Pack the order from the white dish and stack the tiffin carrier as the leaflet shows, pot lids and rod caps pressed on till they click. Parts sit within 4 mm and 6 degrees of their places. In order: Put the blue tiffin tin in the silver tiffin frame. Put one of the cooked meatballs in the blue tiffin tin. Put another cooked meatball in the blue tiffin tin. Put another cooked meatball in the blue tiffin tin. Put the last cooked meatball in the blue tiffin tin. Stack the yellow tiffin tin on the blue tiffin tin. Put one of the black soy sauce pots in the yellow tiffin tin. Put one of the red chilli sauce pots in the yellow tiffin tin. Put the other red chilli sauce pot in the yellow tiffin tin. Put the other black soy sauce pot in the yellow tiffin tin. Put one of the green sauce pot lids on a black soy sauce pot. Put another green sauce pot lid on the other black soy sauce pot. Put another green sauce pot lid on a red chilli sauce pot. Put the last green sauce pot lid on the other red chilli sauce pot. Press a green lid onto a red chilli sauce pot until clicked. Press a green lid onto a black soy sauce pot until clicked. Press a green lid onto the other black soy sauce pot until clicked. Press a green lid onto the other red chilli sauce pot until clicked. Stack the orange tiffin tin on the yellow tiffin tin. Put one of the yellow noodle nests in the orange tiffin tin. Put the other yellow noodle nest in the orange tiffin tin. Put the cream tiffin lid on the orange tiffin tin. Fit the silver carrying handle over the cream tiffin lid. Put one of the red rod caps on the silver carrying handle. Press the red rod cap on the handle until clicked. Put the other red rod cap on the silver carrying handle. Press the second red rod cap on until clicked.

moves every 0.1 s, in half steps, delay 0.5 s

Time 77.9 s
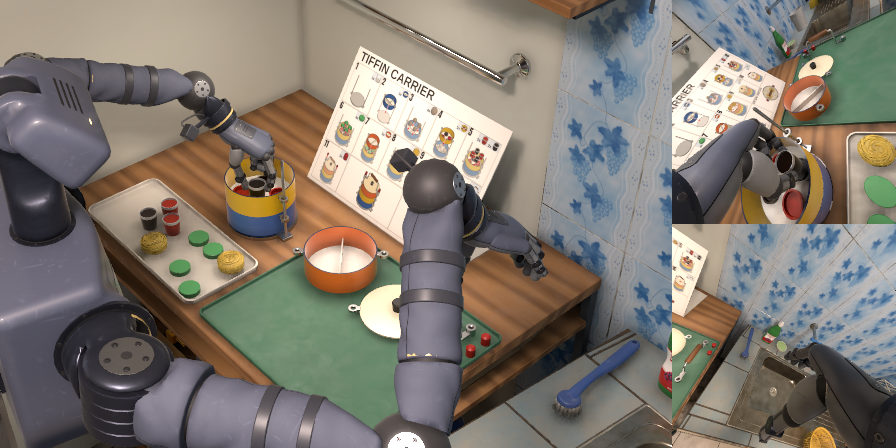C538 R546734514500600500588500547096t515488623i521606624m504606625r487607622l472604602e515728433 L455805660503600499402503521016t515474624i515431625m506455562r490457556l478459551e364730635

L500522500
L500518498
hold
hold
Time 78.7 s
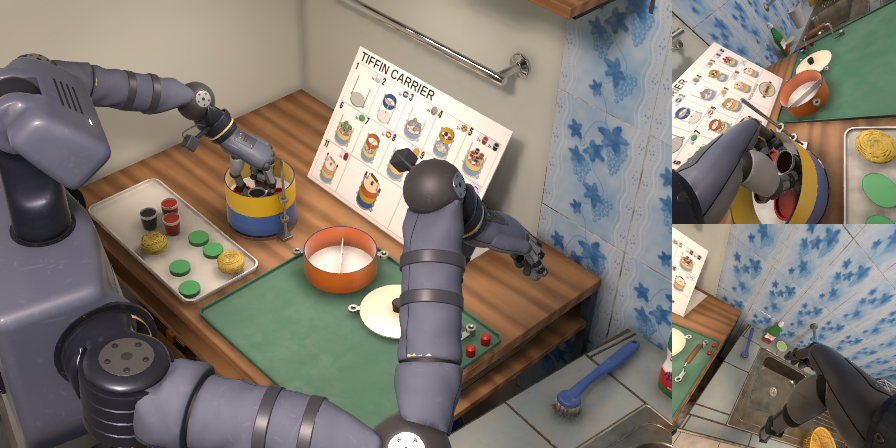C538 R546734514500600500588500547096t515488623i521606624m504606625r487607622l472604602e515728433 L455809659503600499402503521016t515474624i515431625m506455562r490457556l478459551e366730635

Lt500502500i499498500
Lt500503500i499497500
Lt500503500i500497500
Lt500504500m500501502r500501501l500501501
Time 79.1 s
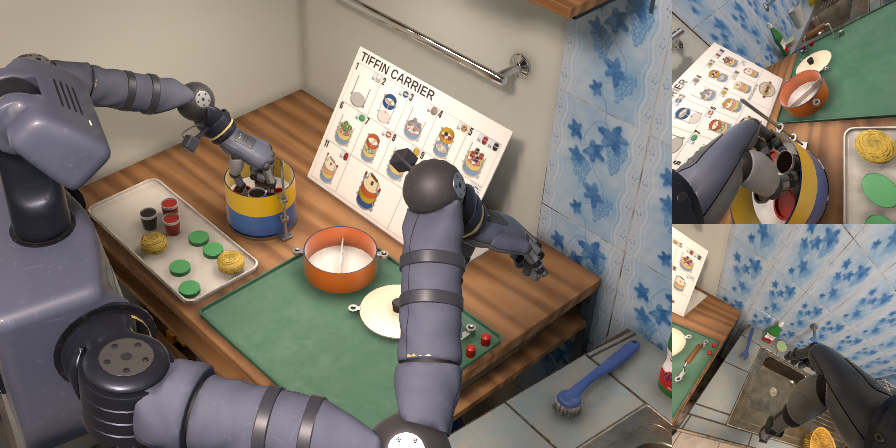C538 R546734514500600500588500547096t515488623i521606624m504606625r487607622l472604602e515728433 L455809659503600499402503521016t515474624i515431625m506455562r490457556l478459551e366730635

Lm500501505r500500503l501502503
L500494500m500500506r500501504l501501505
L498468500m500500506r500503505l500501504
L492438498m500500506r500502505
L468432492500498500500m500501505r500501505l500500502
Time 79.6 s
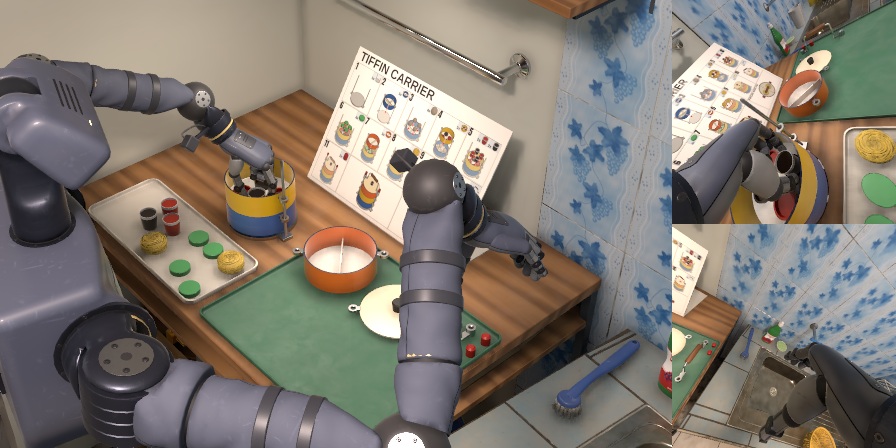C538 R546734514500600500588500547096t515488623i521606624m504606625r487607622l472604602e515728433 L455809659503600499402503521021t515478624i514427625m506455562r490457556l478459551e366730635

L439448485
L418478492500496500500r500500502l501500502
L408506502500496500500
L407524516l501500502
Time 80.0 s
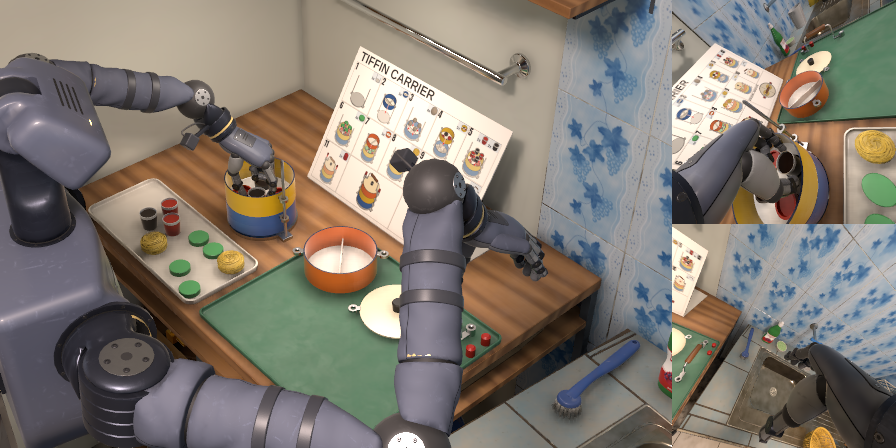C538 R546734514500600500588500547096t515488623i521606624m504606625r487607622l472604602e515728433 L455807659503600499402503521024t515480624i515426625m506455569r490459561l478461555e365730635

L411530526498498500500
L414536534498496500500l500500501
L418540536500496500500
L426546536500496500500
